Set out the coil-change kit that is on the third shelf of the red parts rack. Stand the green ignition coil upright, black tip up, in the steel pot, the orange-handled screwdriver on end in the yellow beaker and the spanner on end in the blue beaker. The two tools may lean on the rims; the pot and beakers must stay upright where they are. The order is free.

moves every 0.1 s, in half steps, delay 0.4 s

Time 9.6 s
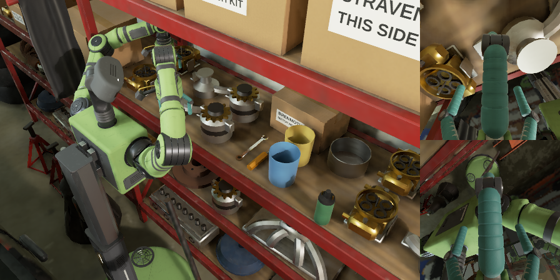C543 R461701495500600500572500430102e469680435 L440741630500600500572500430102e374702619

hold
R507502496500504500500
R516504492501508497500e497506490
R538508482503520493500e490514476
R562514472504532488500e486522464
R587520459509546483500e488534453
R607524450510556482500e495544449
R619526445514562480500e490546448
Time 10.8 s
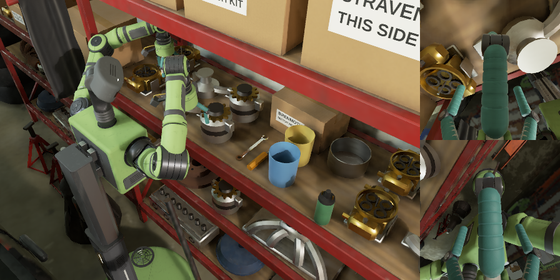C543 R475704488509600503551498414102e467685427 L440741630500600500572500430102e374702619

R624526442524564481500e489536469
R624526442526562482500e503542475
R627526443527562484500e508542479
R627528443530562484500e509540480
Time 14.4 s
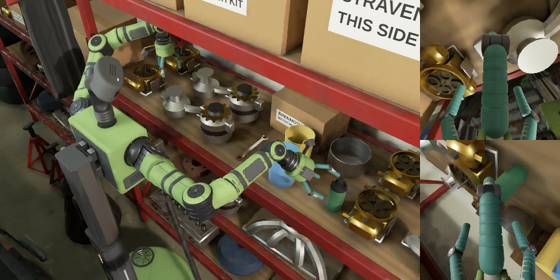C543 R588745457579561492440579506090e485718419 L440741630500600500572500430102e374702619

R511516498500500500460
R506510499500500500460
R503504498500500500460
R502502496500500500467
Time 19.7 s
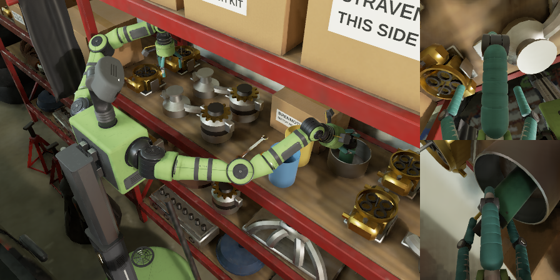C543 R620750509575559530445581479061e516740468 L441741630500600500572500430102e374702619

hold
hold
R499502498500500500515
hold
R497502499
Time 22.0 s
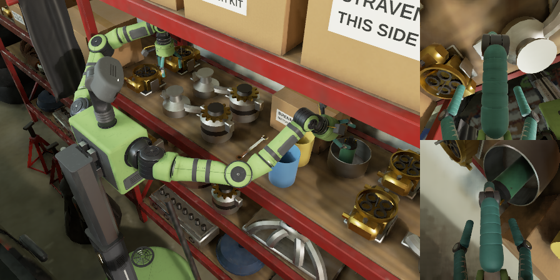C543 R611735505573562529445579471076e515737462 L440741630500600500572500430102e374702619

R372478512462470514500
R366512517463470515500
R367534519465470516500e496514470
R369548523468472517500e492506460
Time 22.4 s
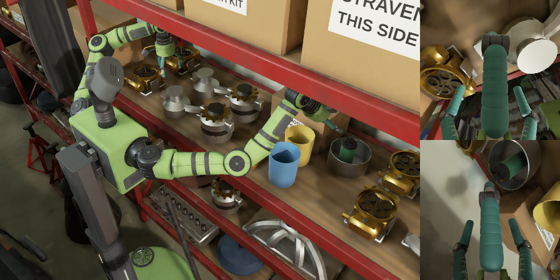C543 R597717505567570526447569451076e515726465 L440741630500600500572500430102e374702619

R371556522471472517500e489496455
R371562522472474519500e488486461
R371566522474474523500e489484469
R374570519473474525500e491488477
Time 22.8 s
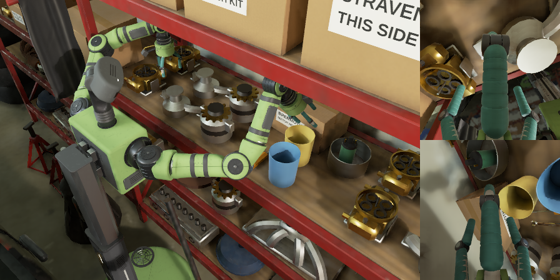C543 R574718508557579521453552429068e514725462 L440741630500600500572500430102e374702619

R378576517474474527500e493490485
R387586510475472529500e493498481
R398600501475474532500e494508478
R419606493479476531500e495516480
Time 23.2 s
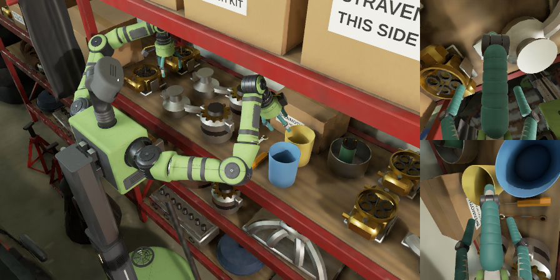C543 R552728512546588514461535415068e512724454 L440741630500600500572500430102e374702619

R443608490483482526500e495524475
R469592491491486520500
R485570495496492512500
R497542499
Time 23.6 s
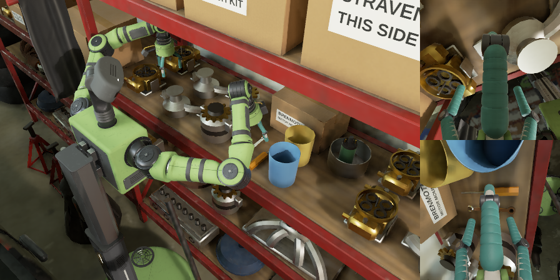C543 R535741514532594508470518406068e510724450 L440741630500600500572500430102e374702619

hold
hold
hold
hold
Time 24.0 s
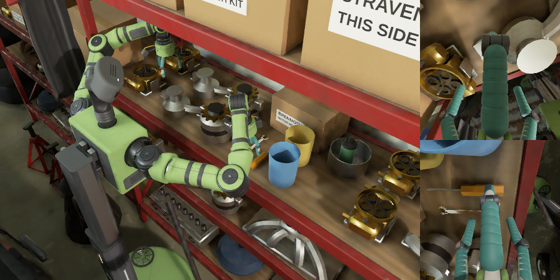C543 R527757512519598503477507403068e509728447 L440741630500600500572500430102e374702619

hold
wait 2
R503502501
R504502500
hold
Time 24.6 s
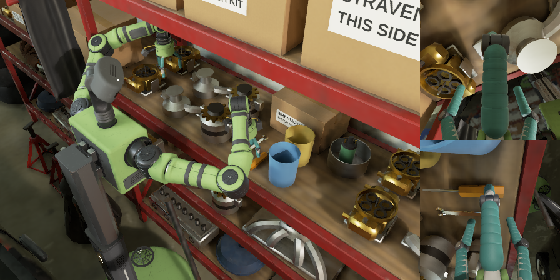C543 R527760513518598503477507403068e509729446 L440741630500600500572500430102e374702619

hold
hold
R500502500
R501508502
R503518501498500501500
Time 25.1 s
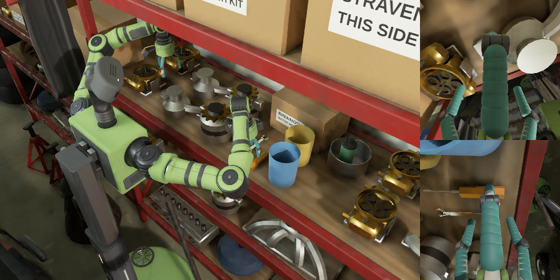C543 R528760513518598503477507403068e509729446 L440741630500600500572500430102e374702619

R507538500
R512554500
R512560500
R511556503
R508542502
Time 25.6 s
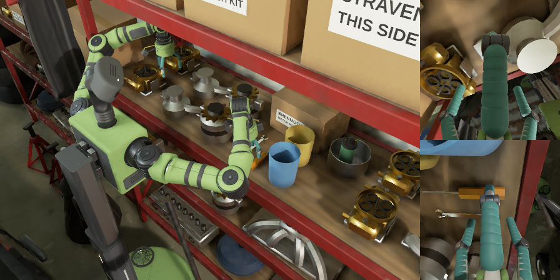C543 R528762513518598502477506403068e509729446 L440741630500600500572500430102e374702619

R505530501
R503516501
hold
hold
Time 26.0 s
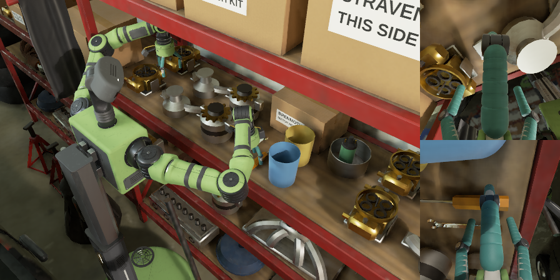C543 R530772513518598502477506403068e509732445 L440741630500600500572500430102e374702619

R500500500499502498460
R500500500499502498460
R500500500500500500460
R500500500500500500460
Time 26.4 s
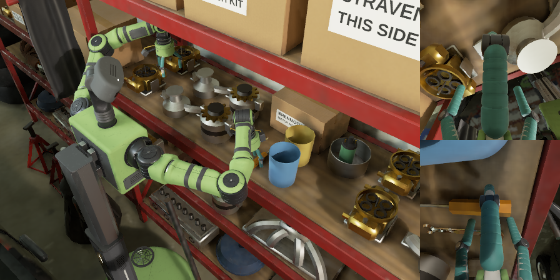C543 R531775513518598502477506403068e509733444 L440741630500600500572500430102e374702619

R500500500500500500481
hold
hold
hold
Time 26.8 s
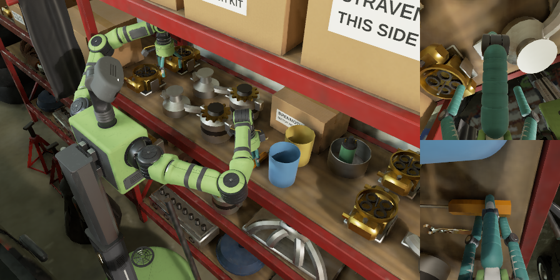C543 R531775513518598501477506403034e509733445 L440741630500600500572500430102e374702619

hold
hold
R500488500
R501472502502502499500
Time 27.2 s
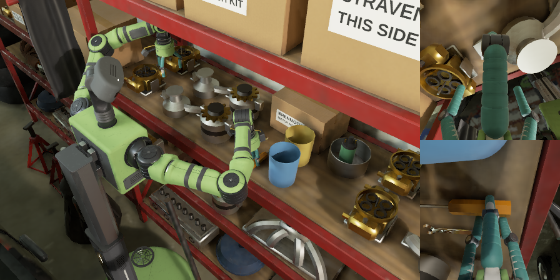C543 R531775513518598501477506403032e509733445 L440741630500600500572500430102e374702619

R502444508502508496500
R504422514505516492500
R505406525506522487500
R508406528508528486500
R507424526508524486500
R506448517507520491500
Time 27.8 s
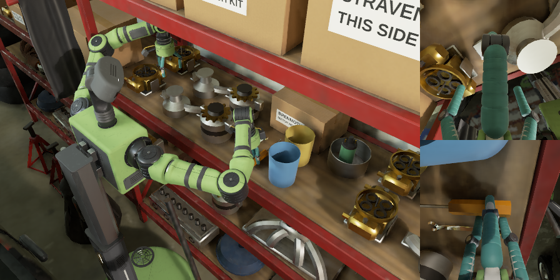C543 R531771513519598502475507403032e509732445 L440741630500600500572500430102e374702619

R503472510
Re499488503
hold
R500500500501500497500
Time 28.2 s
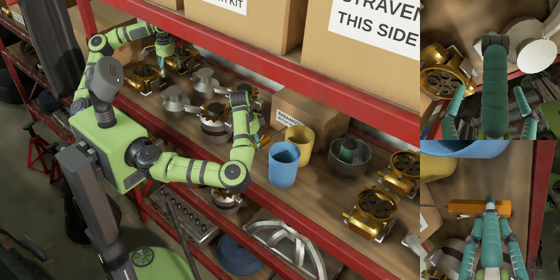C543 R532757517526597502464512408032e511727452 L440741630500600500572500430102e374702619

hold
hold
R502490503502504499500
R505476509504512495500
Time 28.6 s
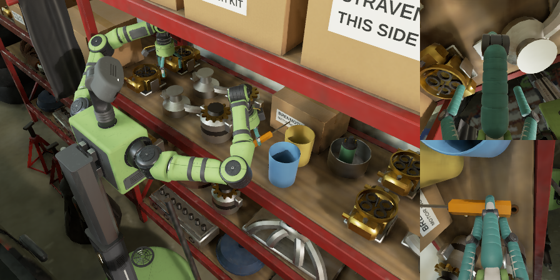C543 R533752519528596503458515410032e512725453 L440741630500600500572500430102e374702619

R511452519508524490500e502472522
R517434529514536485500e500454531
R524420537522550482500e494438529
R531418540527558479500e490432529
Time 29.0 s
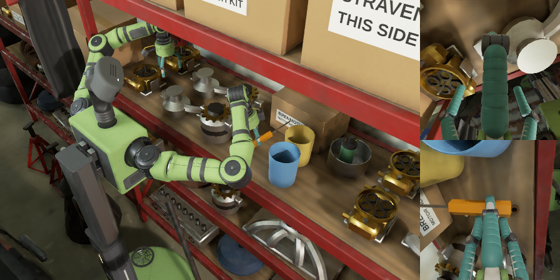C543 R533752519530596503458516411032e512725453 L440741630500600500572500430102e374702619

R536422537532564479500e489440528
R541430534534564479500e490452529
R544440530538564482500e493468527
R547448528541562483500e495474526
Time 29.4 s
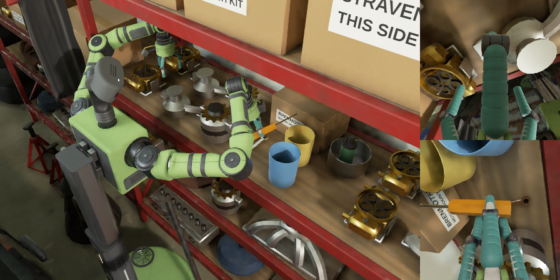C543 R536742523537593503443526422032e512718458 L440741630500600500572500430102e374702619

R549452527542562484500e498484524
R549456524543560486500
R548460522546560487500
R550462521546558487500
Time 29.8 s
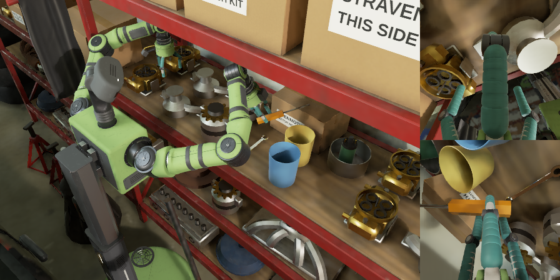C543 R543729529549587504423546455032e510709463 L440741630500600500572500430102e374702619

R551464519548558487500
R552466518548556487500
R553468515549556489500
R553470515552554490500
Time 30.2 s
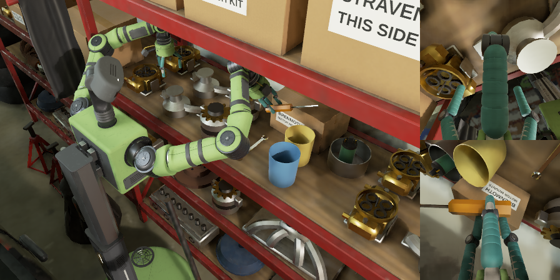C543 R551721533559581506419559499032e510707468 L440741630500600500572500430102e374702619

R552470513553552491500
R553472510555552490500
R554474508554552493500
R554478508556550492500
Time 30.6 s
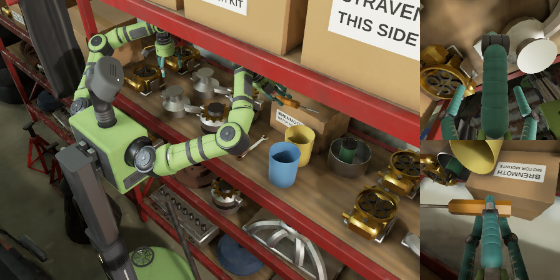C543 R559716536566575507429559538032e510706472 L440741630500600500572500430102e374702619

R552480506557550494500
R550482502558548496500
R550486498559548497500
R550488494559548497500
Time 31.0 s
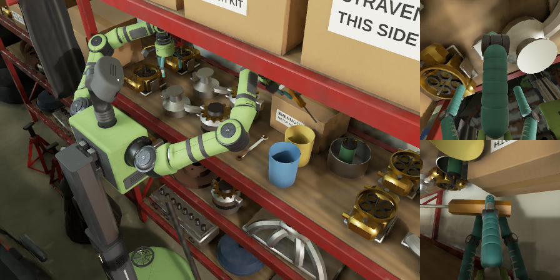C543 R570710538573568507453541579032e510706476 L440741630500600500572500430102e374702619

R547494488558548500500
R542502484558546500500
R535514477559546502500
R529528466560546503500
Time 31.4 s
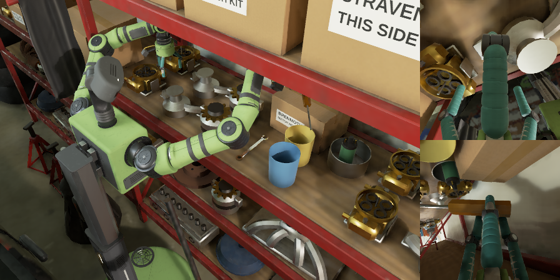C543 R579707539577564508481510598032e511707479 L440741630500600500572500430102e374702619

R517546455561546505500
R505564446560544506500
R492586440555542507500
R482600439549538508500
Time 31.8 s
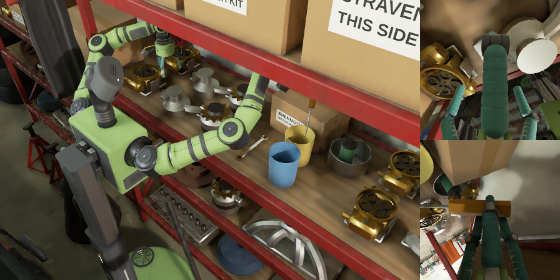C543 R587707536579560508509475596032e511709480 L440741630500600500572500430102e374702619

R480600447539530507500
R481592460529522506500
R486574476516512504500
R490556487508506502500
